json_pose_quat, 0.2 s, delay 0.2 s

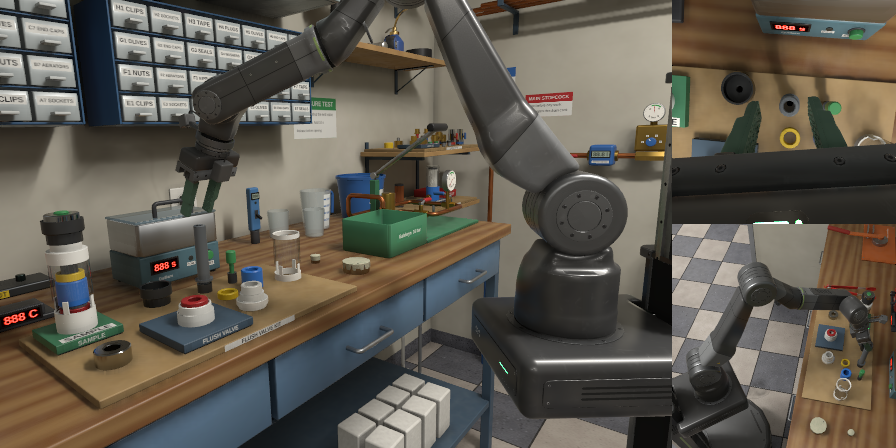R 688 -202 187, 37 -21 -91, -50 -87 0, 46. Base. Camera 409 684 321, 1 -98 -19, -100 0 -3
{"arm": {"position": [0.688, -0.202, 0.187], "rotation": [0.054, 0.943, -0.252, 0.210], "gripper": 0.046}, "base": [0.000, 0.000, 0.000]}

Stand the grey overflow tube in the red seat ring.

{"arm": {"position": [0.690, -0.210, 0.186], "rotation": [0.057, 0.941, -0.257, 0.212]}}
